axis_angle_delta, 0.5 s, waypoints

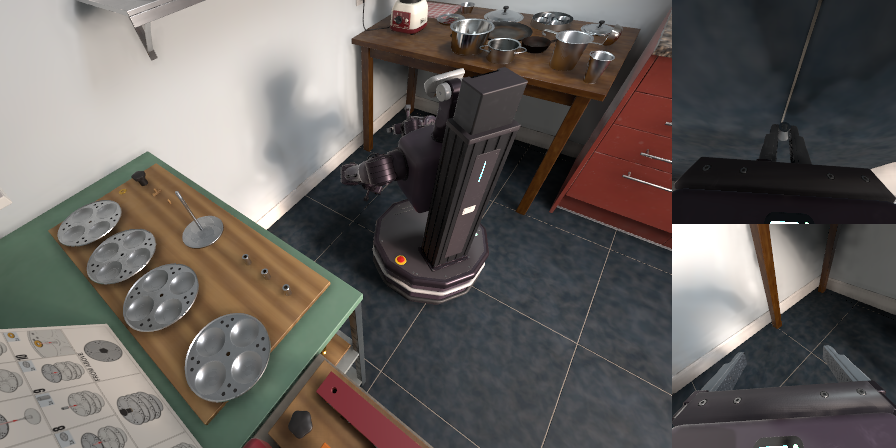R 520 -83 490, 81 -14 -57, -17 -98 0, 110. L 555 27 43, 34 -40 -85, 78 63 2, 14. Base. Camera -739 602 1460, 62 -14 -77, -32 -94 -9

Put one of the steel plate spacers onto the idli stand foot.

right position: 0.0 0.0 0.0; rotation: -0.96 0.11 -0.24 0.1
left position: -1.9 1.8 11.6; rotation: 0.23 -0.50 -0.84 34.2; gripper: 0.9
base: 0.0 0.0 0.0
